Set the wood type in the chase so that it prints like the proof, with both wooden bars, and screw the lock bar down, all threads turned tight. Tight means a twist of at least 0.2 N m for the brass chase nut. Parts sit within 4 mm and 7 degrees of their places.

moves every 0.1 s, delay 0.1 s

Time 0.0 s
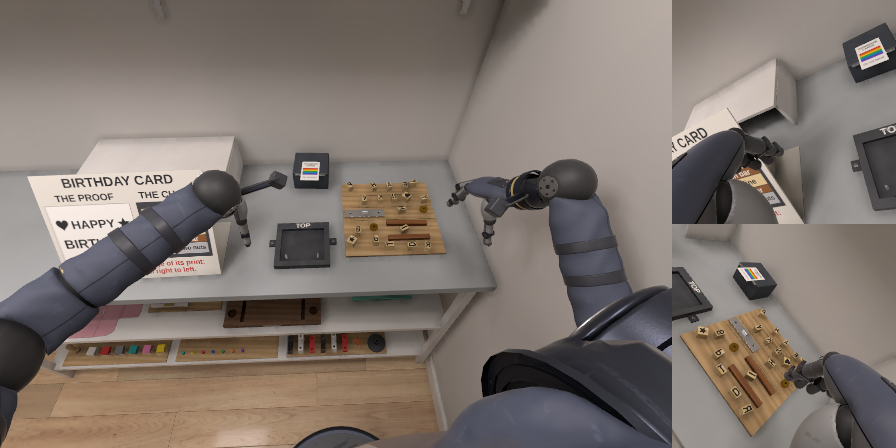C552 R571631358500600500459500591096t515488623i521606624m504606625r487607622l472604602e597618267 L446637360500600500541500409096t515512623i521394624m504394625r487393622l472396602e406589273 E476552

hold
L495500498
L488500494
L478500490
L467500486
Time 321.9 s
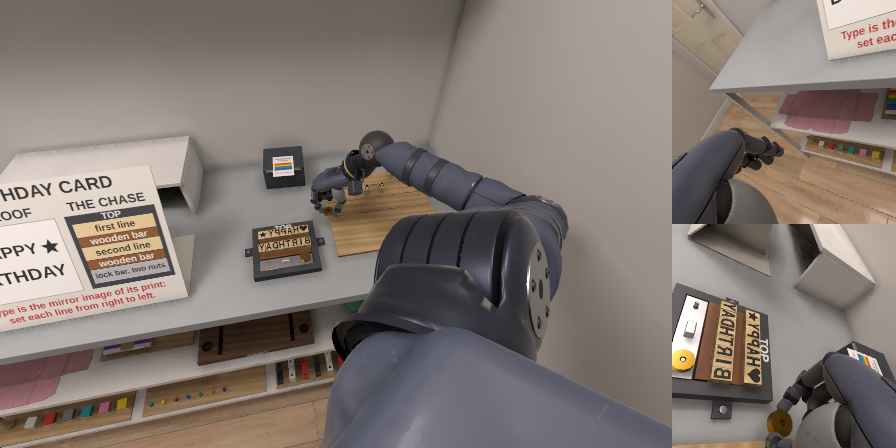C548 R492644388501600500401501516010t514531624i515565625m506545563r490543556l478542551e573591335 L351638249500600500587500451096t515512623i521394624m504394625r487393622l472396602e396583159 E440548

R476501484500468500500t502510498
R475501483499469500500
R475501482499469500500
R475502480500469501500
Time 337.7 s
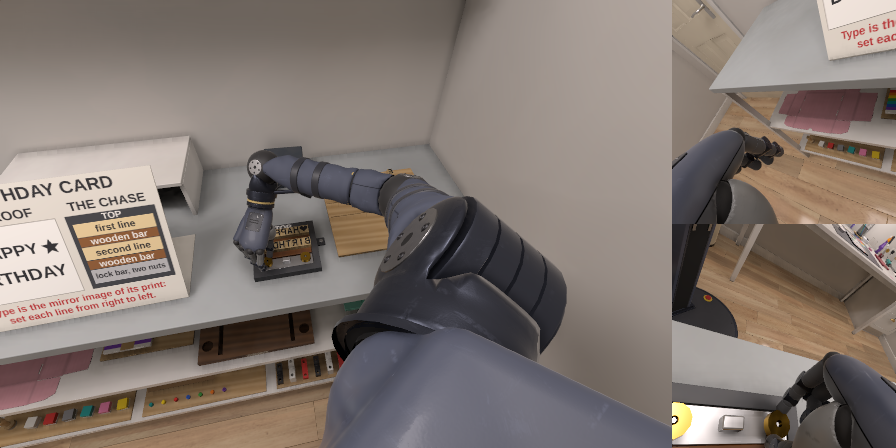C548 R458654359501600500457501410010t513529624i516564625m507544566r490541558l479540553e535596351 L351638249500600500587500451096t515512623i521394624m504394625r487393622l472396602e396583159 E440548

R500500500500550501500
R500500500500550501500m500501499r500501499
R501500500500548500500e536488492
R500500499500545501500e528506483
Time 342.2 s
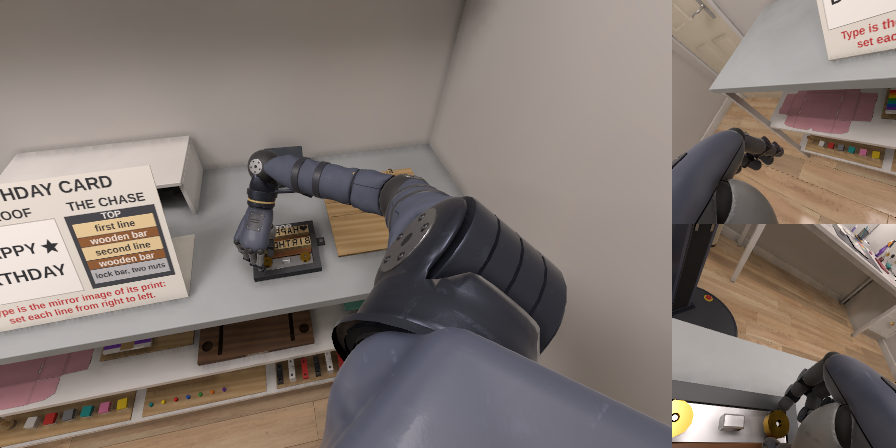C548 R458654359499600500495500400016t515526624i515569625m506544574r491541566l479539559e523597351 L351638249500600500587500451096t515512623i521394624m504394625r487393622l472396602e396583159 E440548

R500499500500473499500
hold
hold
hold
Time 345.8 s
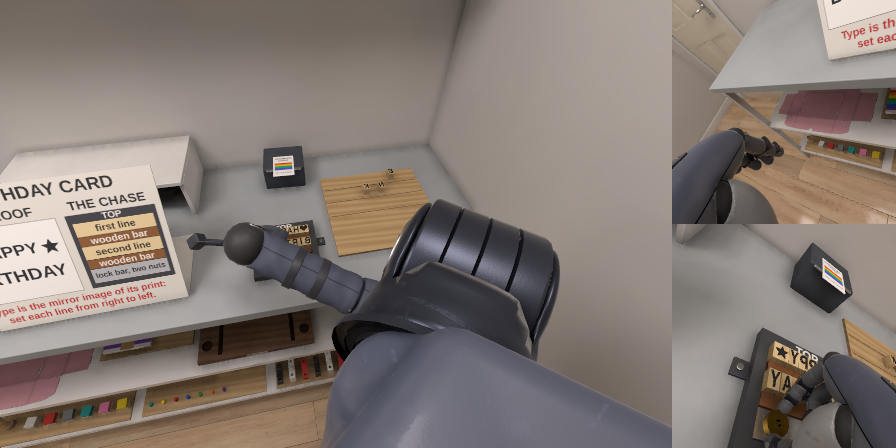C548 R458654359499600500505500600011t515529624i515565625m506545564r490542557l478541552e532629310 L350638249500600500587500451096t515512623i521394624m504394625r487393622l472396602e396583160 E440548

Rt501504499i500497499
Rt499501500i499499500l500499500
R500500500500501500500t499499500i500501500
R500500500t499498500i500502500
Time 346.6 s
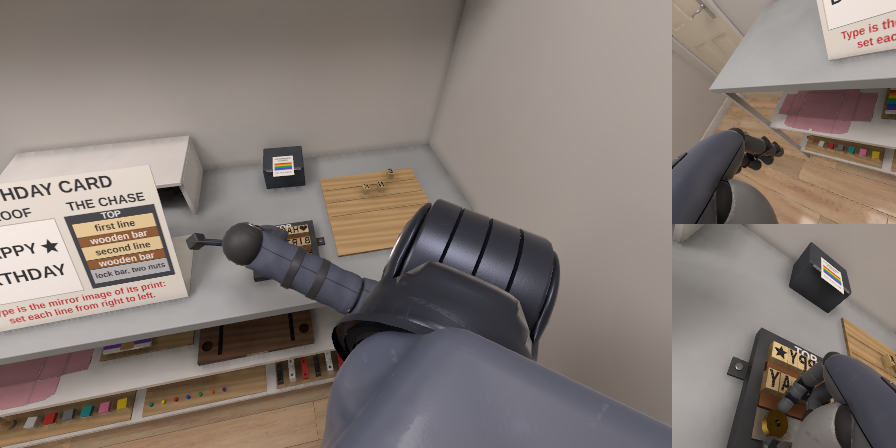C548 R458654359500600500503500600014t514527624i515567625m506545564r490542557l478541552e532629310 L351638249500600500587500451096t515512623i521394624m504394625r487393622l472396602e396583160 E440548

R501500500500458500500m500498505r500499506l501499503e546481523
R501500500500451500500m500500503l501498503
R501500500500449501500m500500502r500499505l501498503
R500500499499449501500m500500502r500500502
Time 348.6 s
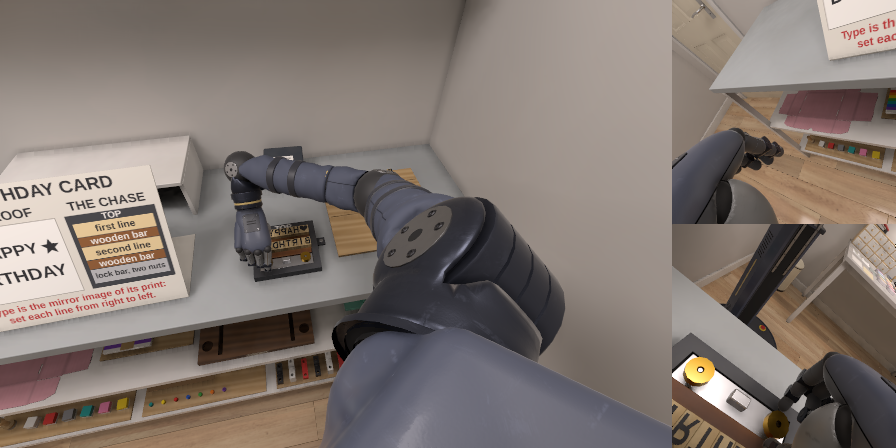C548 R458654359499600499526499404016t515525624i515569625m507543574r490541566l478539559e519595352 L351638249500600500587500451096t515512623i521394624m504394625r487393622l472396602e397583159 E440548

hold
hold
hold
Rt501504500i500498500
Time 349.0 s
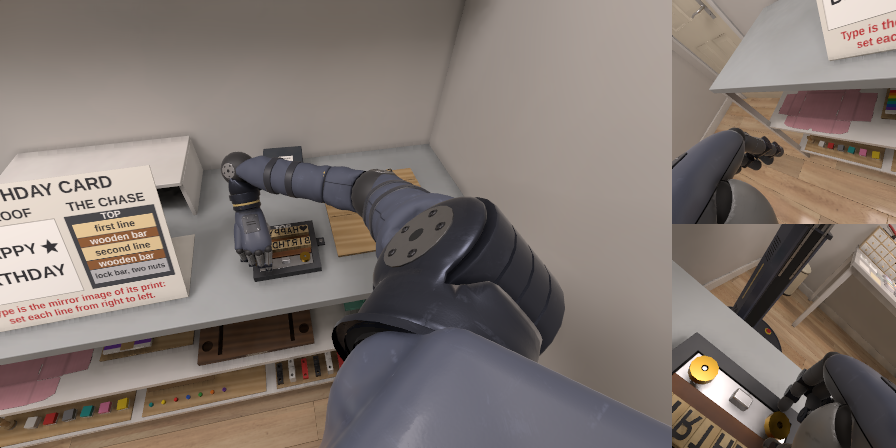C548 R458654359500600500528500404016t515525624i515569625m507543574r490541566l478539559e518595352 L350638249500600500587500451096t515512623i521394624m504394625r487393622l472396602e396583159 E440548

Rt501505500i500497500
Rt500505500i500497500
R500500500t500499500i500496500
Rt500499500
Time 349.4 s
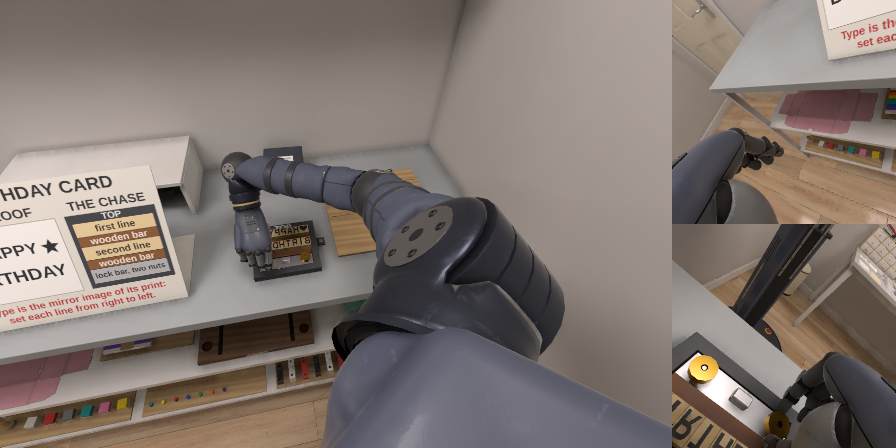C548 R458654359500600500528500404012t515527625i515565625m507543574r490541566l478539559e518595352 L351638249500600500587500451096t515512623i521394624m504394625r487393622l472396602e396583160 E440548

Rt500504499i500498500r500500499
Rt501509498i501494498m500500498r500500497l501500498
Rt501509498m500500497
Rt500509498i501493498m500500497r500500497l501500497
R500500499m500500497r500500497
R500500499500502500500m500500497l500500498
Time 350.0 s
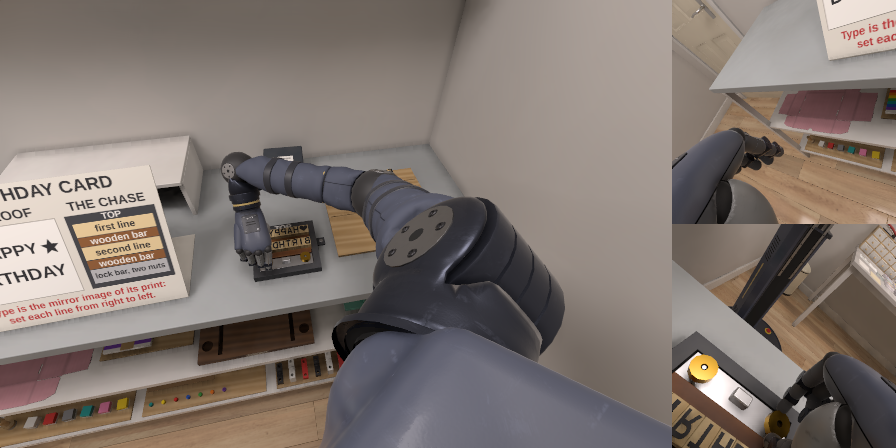C548 R458654359500600500528500404010t515530624i515565625m507543571r490541563l479539557e518595352 L351638249500600500587500451096t515512623i521394624m504394625r487393622l472396602e396583159 E440548

R500500499500519500500m500500497r500500497l500500498
R500500499500539500500
R501500500500548500500m500500497r499500497l500501498
R501500500500550500500
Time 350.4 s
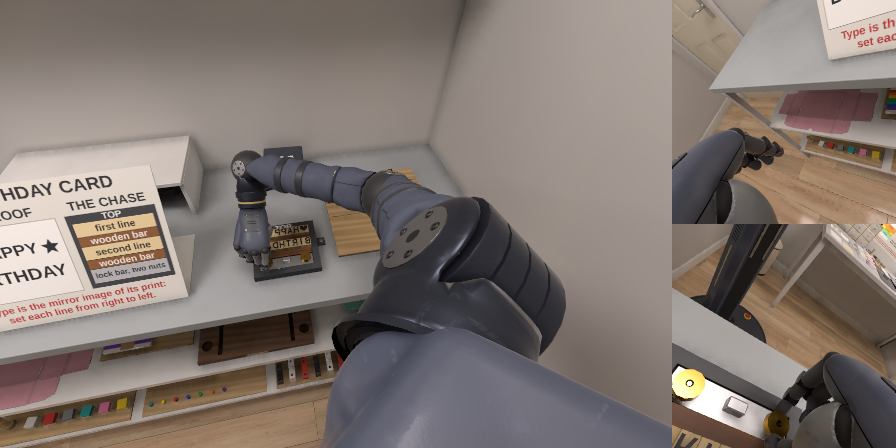C548 R458654359500600500498500400009t514529624i516564625m507543568r491540560l479539555e525596352 L351639249500600500587500451096t515512623i521394624m504394625r487393622l472396602e397583159 E440548

R501500500500550500500t503508498m500500497r500501498l500501498
R500500500500550501500e548487496
R500500500500550501500t504508498m500501499r500501499l500501499
R501500499500548500500e538485494
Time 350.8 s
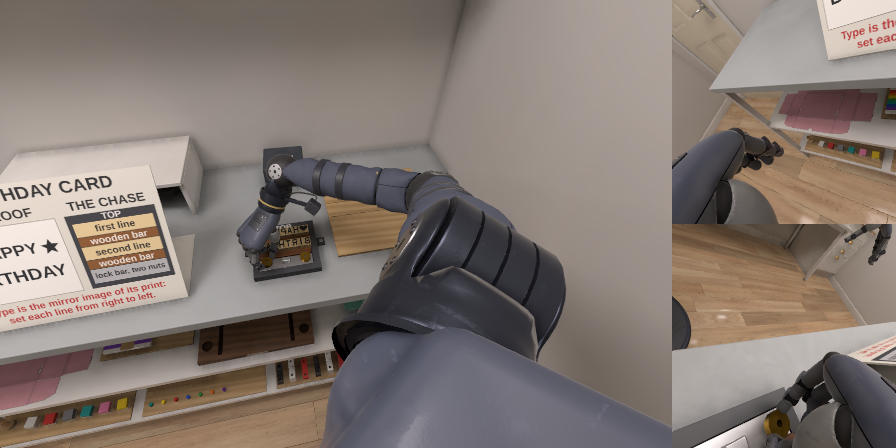C548 R458655359501600500423501436009t514530624i516565625m507543564r490541557l478541552e549591350 L351638249500600500587500451096t515512623i521394624m504394625r487393622l472396602e396583159 E440548

R500500499500546500500e530502485
R499500499500544501500r500501499e523524473
R500500499501544501500e516533467
R500500499501545500500
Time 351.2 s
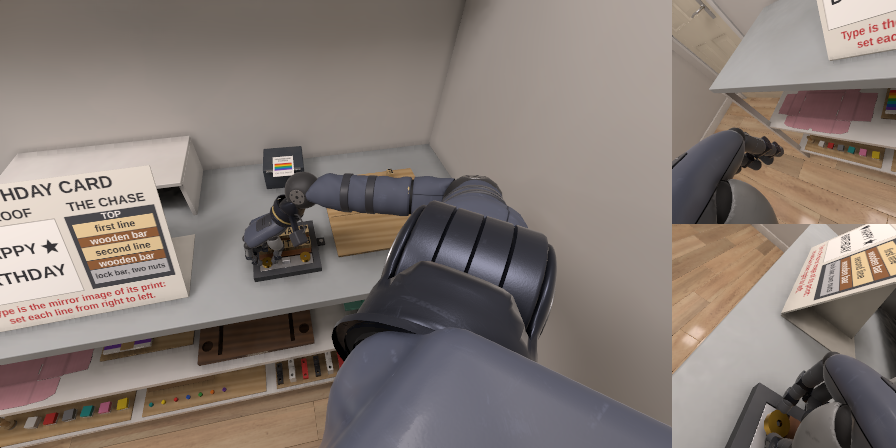C548 R458655359500600499400500500010t514530624i515565625m507544564r490542557l478541552e559598340 L350638249500600500587500451096t515512623i521394624m504394625r487393622l472396602e396583159 E440548

R500500500501547499500e496542462
R500500500501549500500
R500500500501550500500
R500500501500551499500
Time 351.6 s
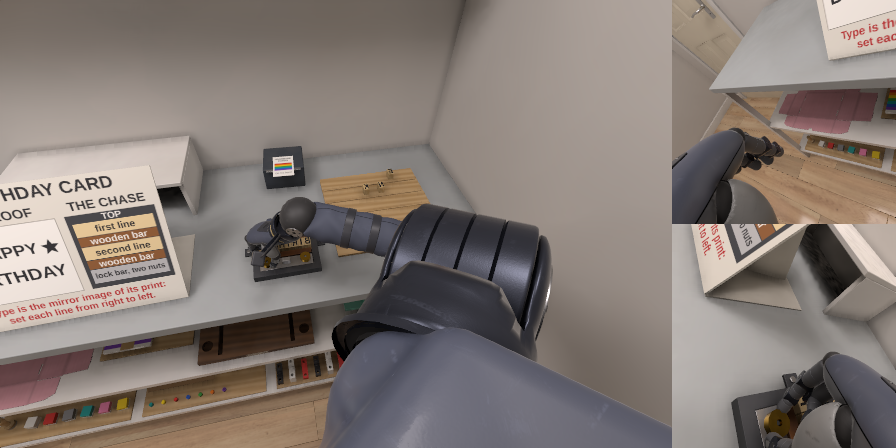C548 R458655359499600499425500566009t515530624i515565625m507544564r490542556l478541552e553617322 L351638249500600500587500451096t515512623i521394624m504394625r487393622l472396602e396583160 E440548

R500500501500551499500
R500500500501551499500
R500500500501543498500
R499499500501523498500
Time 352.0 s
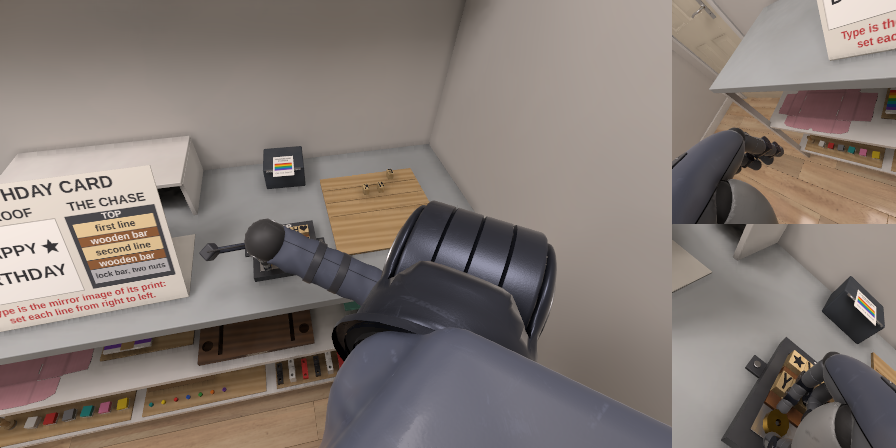C548 R458655359499600500491500600010t516530624i516565625m507544564r490542556l478541552e533630308 L351638249500600500587500451096t515512623i521394624m504394625r487393622l472396602e396583160 E440548

hold
hold
R501500500500500500500
hold
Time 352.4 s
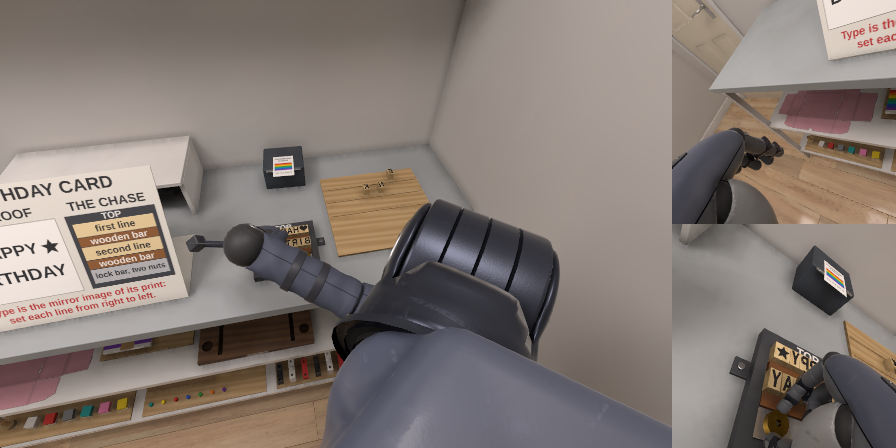C548 R458654359500600500503500600010t515530624i516565625m507544564r490542556l478541552e531630307 L350638249500600500587500451096t515512623i521394624m504394625r487393622l472396602e396583159 E440548

Rt501505499i500496499
Rt500501500i500499500
Rt500499500i500501500
Rt500498500i500502500
Rt500498500i500502500
hold
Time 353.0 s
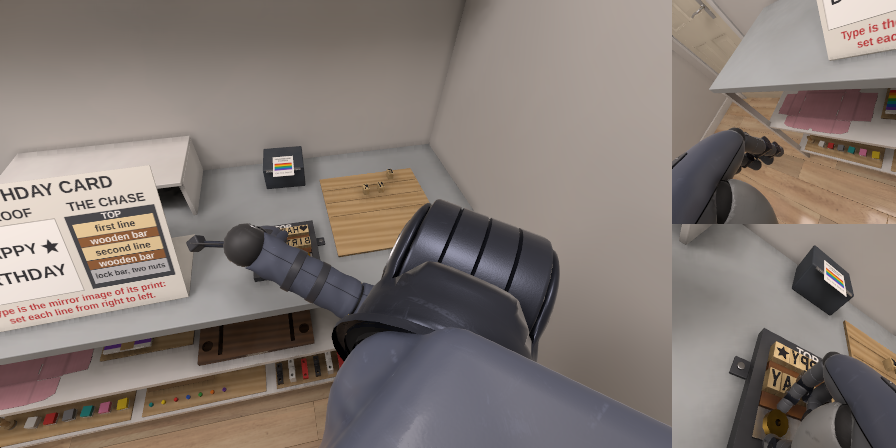C548 R458655359500600500503500600013t515528624i515567625m507544564r490542556l478541552e531630307 L351638249500600500587500451096t515512623i521394624m504394625r487393622l472396602e396583160 E440548

R500500500500492500500t500498500i501500500m500500502r500499502l500499501
R500500501500472500500i500499500m500499503e531490516
R501500500500456500500i499500500m500499504l500500502
R501500500499451500500i499500500r500500502l500500502
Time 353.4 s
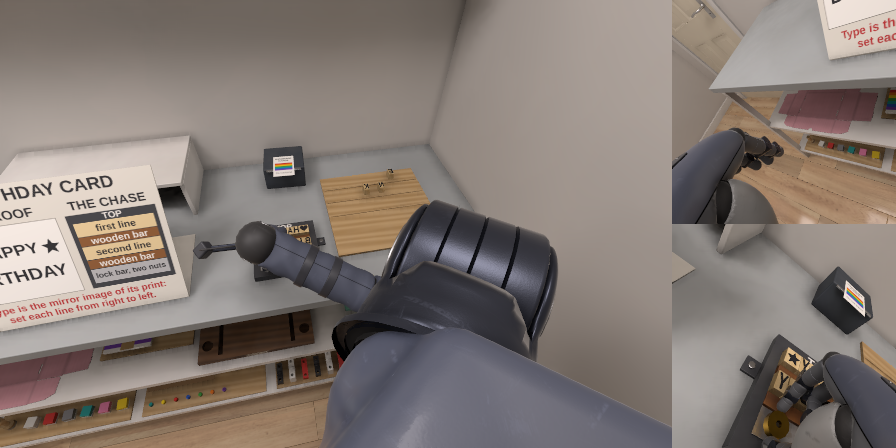C548 R459654359501600501466500594014t515526624i515567625m507543567r490541558l478541553e543626314 L351639249500600500587500451096t515512623i521394624m504394625r487393622l472396602e397583160 E440548

R500500499499450501500i500501500
R499500499499449501500r500500502
R500500499499450501500l501500501
R500500499499452501500m500500501
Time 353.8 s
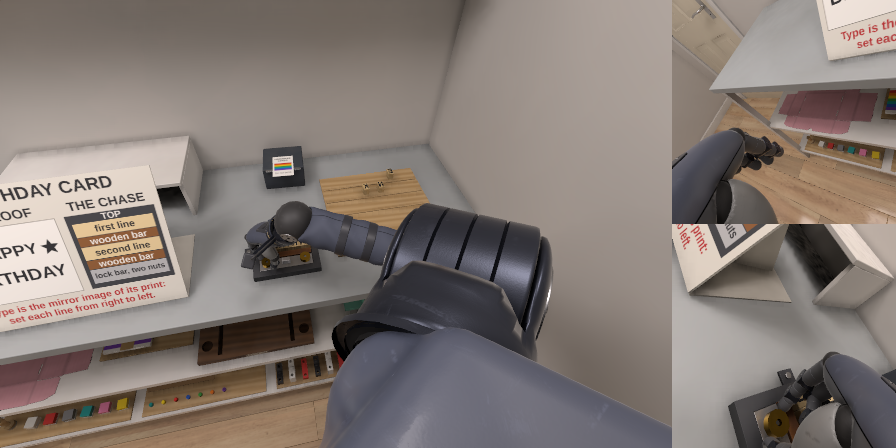C548 R458655359501600500410501544015t515526624i515568625m507543568r490541561l478541555e558609331 L351638249500600500587500451096t515512623i521394624m504394625r487393622l472396602e396583160 E440548

R500499500499454501500m500500502r500500502l501499502
R500498501499456501500
R500499501499458501500t500499500m499500502r500499503l500499503
R500500501499456501500m499500502r500499503l500500502
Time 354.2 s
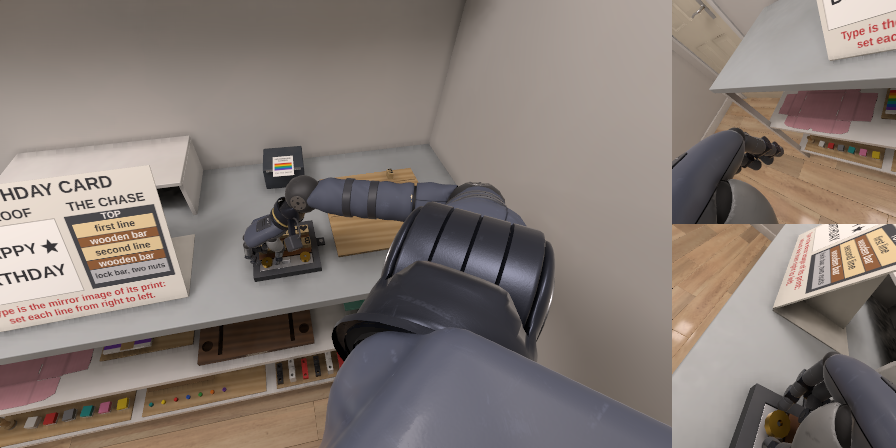C548 R458655359501600500402501478015t515526624i515568625m507543570r490541563l479540557e556594345 L350638249500600500587500451096t515512623i521394624m504394625r487393622l472396602e396583159 E440548

R500500501499452501500m500500502l500500502
R500499500499450501500m500500502
R499499499500450501500m500500502r500500501
R499500499500450500500
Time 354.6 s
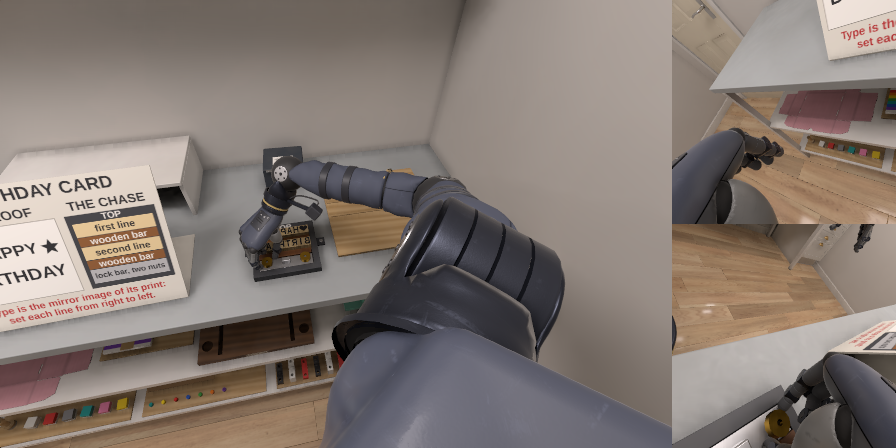C548 R458654359500600500436500424016t515525624i515568625m506543572r490540565l479540559e545596348 L350638249500600500587500451096t515512623i521394624m504394625r487393622l472396602e396583159 E440548

R500500499500450499500m500501502e452499508
R500500500500449499500m500501501
R500500500500450499500
R500499500500465499500e472494504
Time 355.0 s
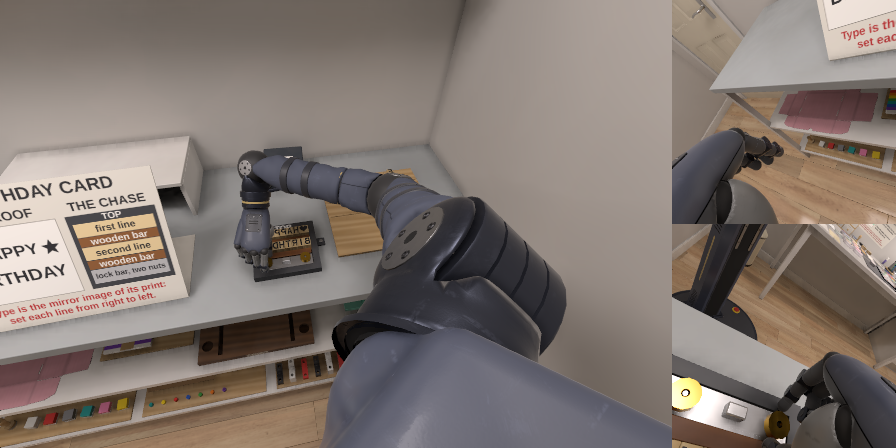C548 R458655359499600500516500401016t515525624i515568625m506544574r490540566l479540559e521596351 L351639249500600500587500451096t515512623i521394624m504394625r487393622l472396602e396584159 E440548

R500499500500486499500
hold
hold
Rt500501500
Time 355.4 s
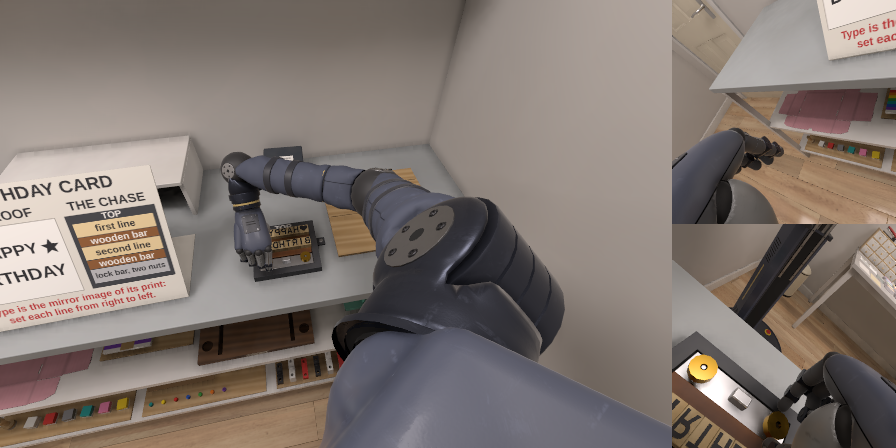C548 R458654359500600500528500404016t515525624i515568625m506544574r490540566l479540559e518595352 L350638249500600500587500451096t515512623i521394624m504394625r487393622l472396602e396583159 E440548

Rt500505500i500496500
R500501500
Rt500504500i500496500
Rt500501500i500499500
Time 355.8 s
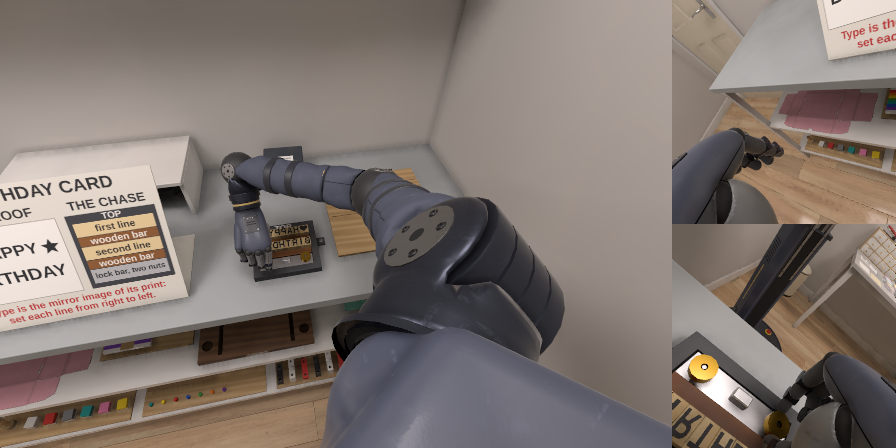C548 R459654359500600500528500404012t516528625i515566625m506544574r490540566l479540559e518595352 L351638249500600500587500451096t515512623i521394624m504394625r487393622l472396602e396583160 E440548

Rt500505499i500495499m500500499r500500499
Rt500508498i501493498m500500497r500500497l500500497
Rl501500497
Rt500509498i501492498m500500497r500500497
R500500500500515500500m500500497r500500497l501501498
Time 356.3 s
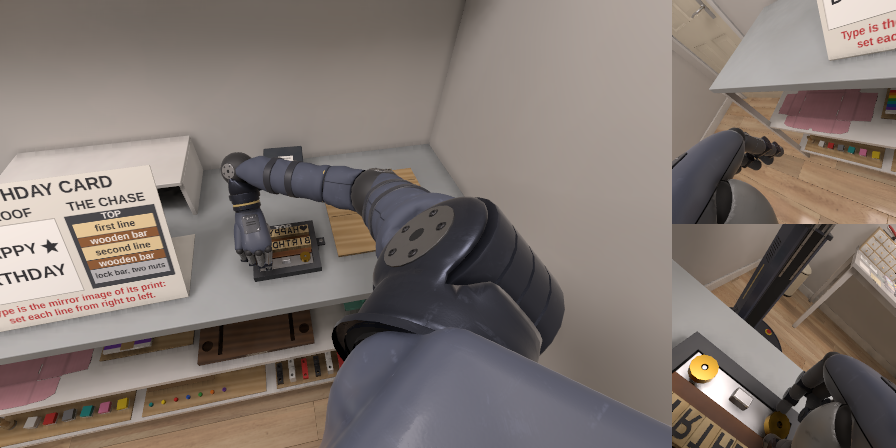C548 R459654359500600500528500404011t516529624i516565625m506544571r491540563l479540556e518595352 L351638249500600500587500451096t515512623i521394624m504394625r487393622l472396602e396583159 E440548

R500500500500536500500m500500497l500500498
R501500500500547500500t501508498m500500497r500500497l500500498
R501500500500550500500m500500497l500500498
R501500500500551500500
